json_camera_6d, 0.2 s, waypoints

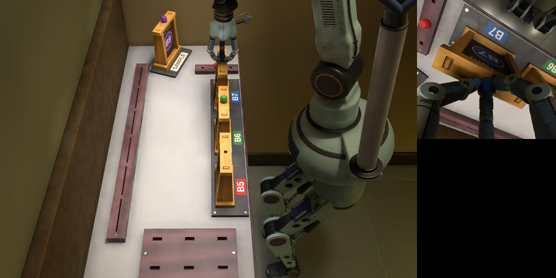R 45 -275 1435, 0 66 75, 0 75 -66, 16, tips 0 -16 146, 14 9 146, -13 7 146. Base. Camera 1095, -1 -66 -75
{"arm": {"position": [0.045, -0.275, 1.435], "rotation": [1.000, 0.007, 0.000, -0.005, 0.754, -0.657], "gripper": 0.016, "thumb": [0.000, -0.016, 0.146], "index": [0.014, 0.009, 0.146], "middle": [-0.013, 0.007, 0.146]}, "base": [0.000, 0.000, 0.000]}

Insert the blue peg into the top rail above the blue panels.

{"arm": {"position": [0.045, -0.269, 1.443], "rotation": [1.000, 0.006, 0.000, -0.005, 0.754, -0.657], "gripper": 0.001, "thumb": [0.000, -0.001, 0.139], "index": [-0.003, -0.003, 0.135], "middle": [0.003, -0.002, 0.137]}, "base": [0.000, 0.000, 0.000]}
